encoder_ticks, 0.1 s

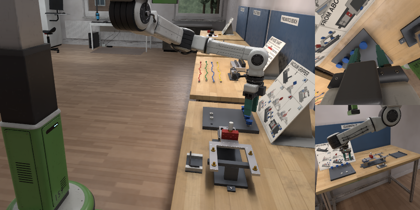R joints -72 71 94 83 -72 -83 18, 788 221 97, 0 0 -100, -51 -86 0, 49. Torso joints 540. Base. Camera 583 -906 528, -16 92 -36, 98 18 2
1233,2860,3121,2987,1227,1098,2250,49,540,0,0,2048

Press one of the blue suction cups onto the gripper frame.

1234,2828,3091,2951,1259,1088,2028,49,540,0,0,2048
